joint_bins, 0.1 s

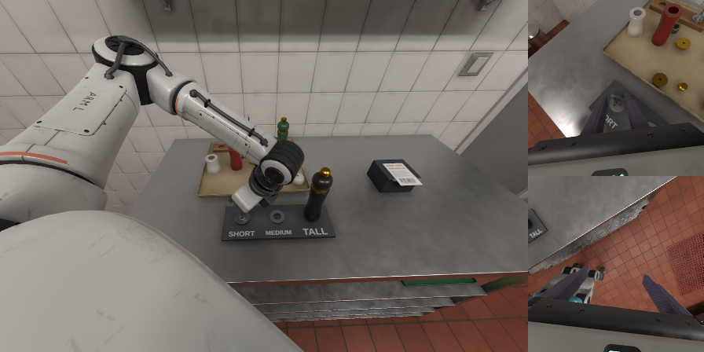R joints -21 126 41 98 -55 98 -150, 396 -351 324, 0 0 -100, 0 -100 0, 128. L joints 109 41 -121 126 85 -96 -12, 358 291 86, 3 50 -87, 100 -6 0, 39. Torso joints 389. Base. Head 36 43. Camera 137 49 504, 59 43 -68, 59 -81 0

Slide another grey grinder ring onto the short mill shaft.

128 128 128 128 128 128 128 255 128 128 128 128 128 128 128 109 128 128 128 128 128 128
